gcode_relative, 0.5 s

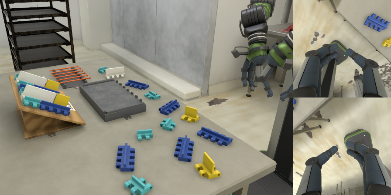R 454 150 125, 0 -1 -100, -33 -95 1, 21, tips 0 -20 146, 12 19 147, -12 19 147. L 503 304 162, 0 0 -100, 65 -76 0, 19, tips 0 18 145, 12 -18 146, -12 -18 146. Base. Camera 1143 813 482, -35 -83 -42, -92 39 1

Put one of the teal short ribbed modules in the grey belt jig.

T1 G91 G1 X-4.6 Y10.7 Z-25.8 A-0.1 B0.0 C-0.5 S21.9
T2 G91 G1 X-5.5 Y2.3 Z-29.2 A0.0 B0.0 C0.0 S21.8
